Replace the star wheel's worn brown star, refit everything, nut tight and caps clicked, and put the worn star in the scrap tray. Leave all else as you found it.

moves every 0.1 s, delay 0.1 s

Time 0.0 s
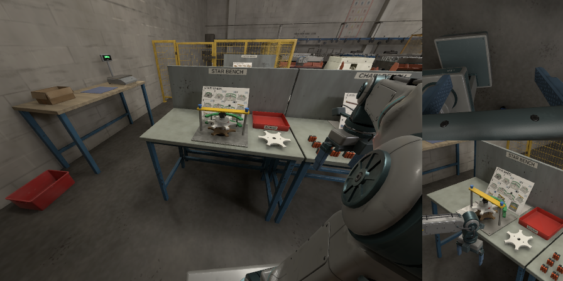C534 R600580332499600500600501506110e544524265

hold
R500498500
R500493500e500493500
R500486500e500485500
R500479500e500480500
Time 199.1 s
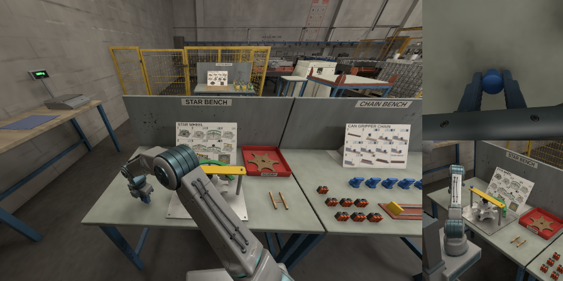C534 R417663362500600500592500461025e480563318

R518461497
R532464494e530468490
R541468492
R546472492
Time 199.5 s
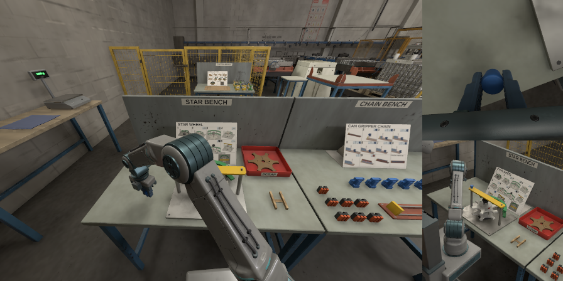C534 R428650360500600500592500461025e491549314

R548476493
R549478494
R550479495
R550479496
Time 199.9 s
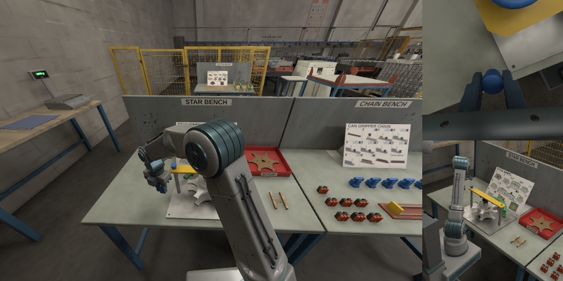C534 R452639357499600500592500461025e506537305

R551480497500500499500
R551481499
R551482501
R552483504
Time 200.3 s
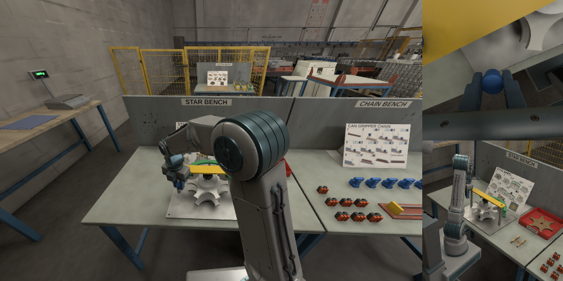C534 R474630356500600500592500461025e519530296

R552483506
R551483508
R551484509
R551484511
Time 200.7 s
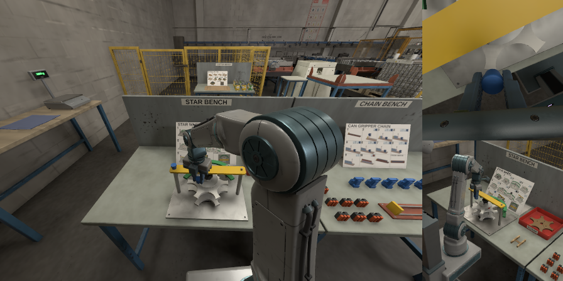C534 R496623360500600500592500461025e528526288

R551485513
R550486515
R550487516
R551488517
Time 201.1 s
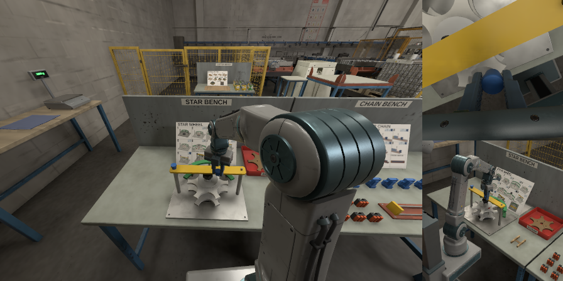C534 R515618365499600500592500461025e532525286

R551490518
R548493518
R540500515
R530507511
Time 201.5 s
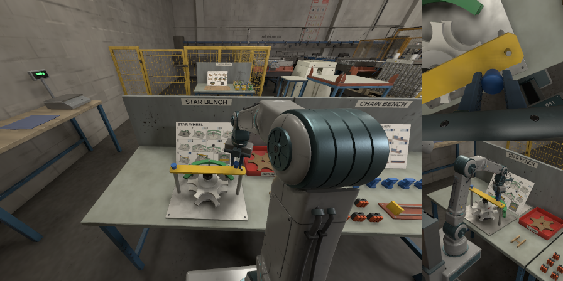C534 R535615372499600500592500461025e535526290

R516510507
R505509503
hold
R500501499
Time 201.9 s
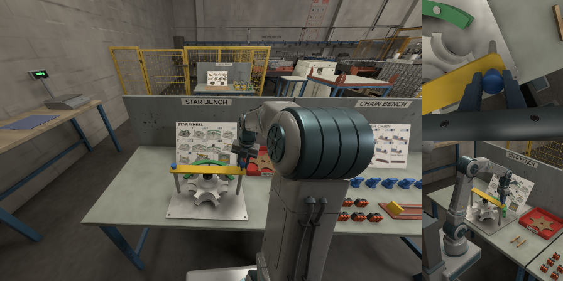C534 R539619374500600500592500461025e536527292

hold
hold
R500501500
hold
R499502499
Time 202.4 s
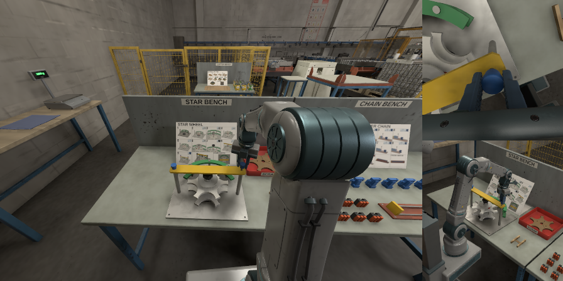C534 R539619373500600500592500461025e536527292

R499504499
R499505500
R500506500
R500505500
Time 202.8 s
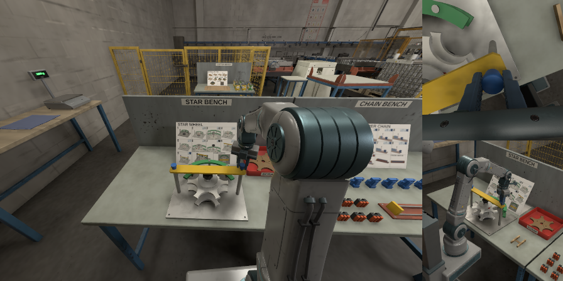C534 R539621373500600500592500461025e536527293

R500505500
R500506500
R500506500
R500505500
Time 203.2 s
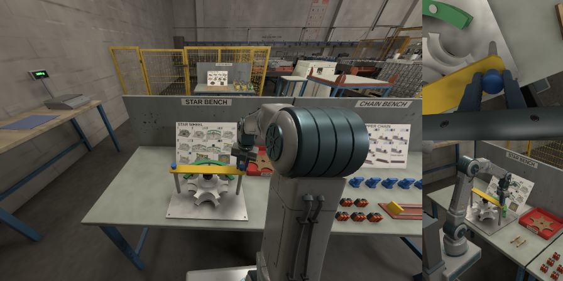C534 R539623373500600500592500461025e536527294

R500506500
R500507500
hold
R500500501500500500500
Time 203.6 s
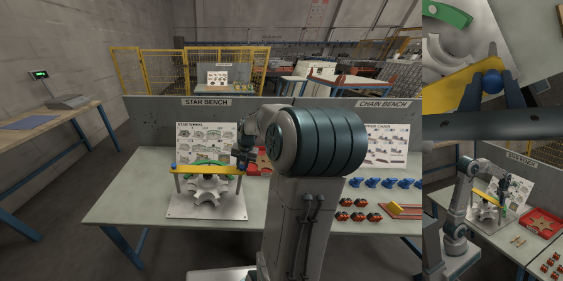C534 R539623374500600500592500461025e536528294

R500500500
hold
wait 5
R500499499
hold
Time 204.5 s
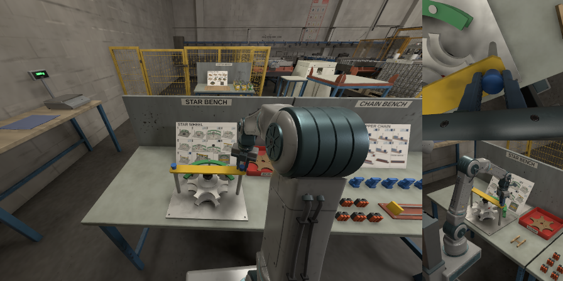C534 R539623373500600500592500461025e536527293

R500498499
hold
hold
R500500499
hold
hold
hold
R500500500
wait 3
R500500500500500500515
hold
hold
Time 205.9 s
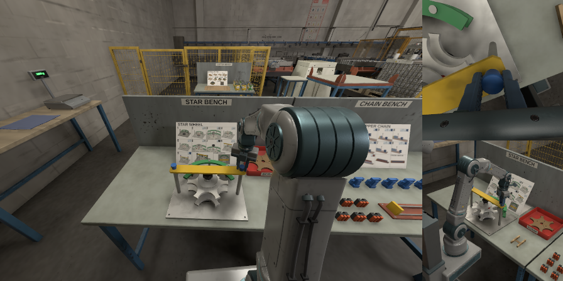C534 R539623373500600500592500461041e536527293

hold
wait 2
R500489499
R500478498
R500469492
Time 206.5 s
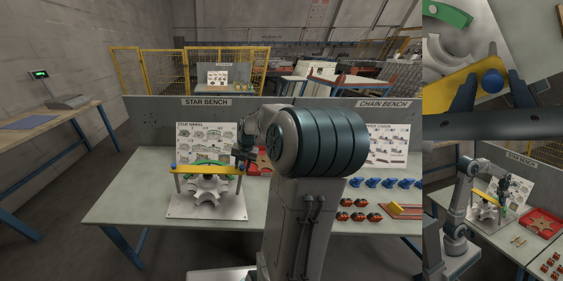C534 R539618373500600501592500461040e536527291

R500466485499500500540
R499466472
R498471463
R498479465
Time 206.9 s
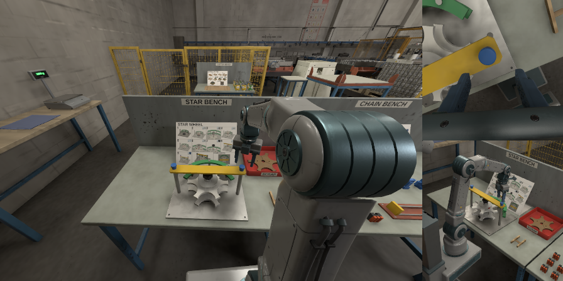C534 R538605362500600500592500461080e536524277

R499487476
R500494489
R500498497
hold
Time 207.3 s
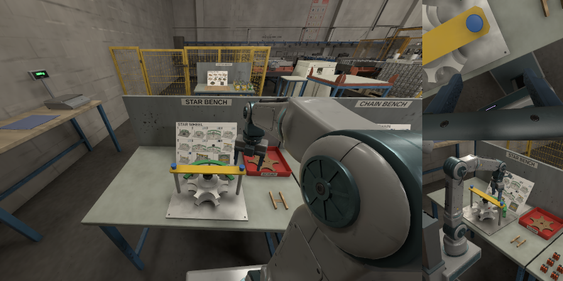C534 R538601356500600500592500461080e537523270

hold
hold
hold
hold
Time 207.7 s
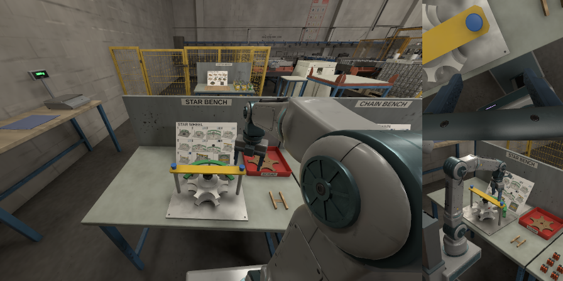C534 R538601356500600500592500461080e537523270

hold
hold
hold
hold
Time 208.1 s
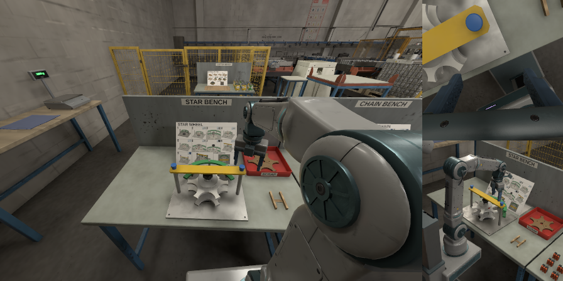C534 R538601356500600500592500461080e537523270

hold
hold
hold
hold
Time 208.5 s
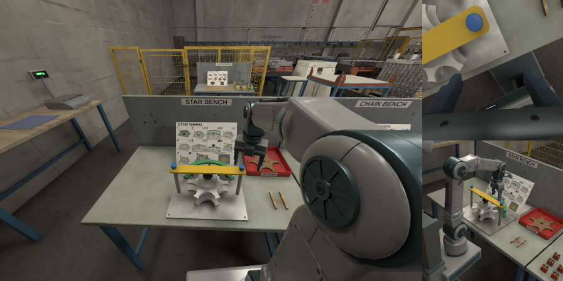C534 R538601356500600500592500461080e537523270

done
